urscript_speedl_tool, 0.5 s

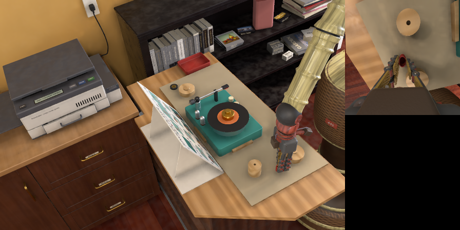R 269 1162 837, 0 100 0, -20 0 98, 22. Camera 1207, -9 71 70, 99 13 0

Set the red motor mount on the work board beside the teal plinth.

speedl(in_tool([0.000, 0.006, -0.024, 0.00, 0.00, 0.00]), a=5)
rq_move(227)
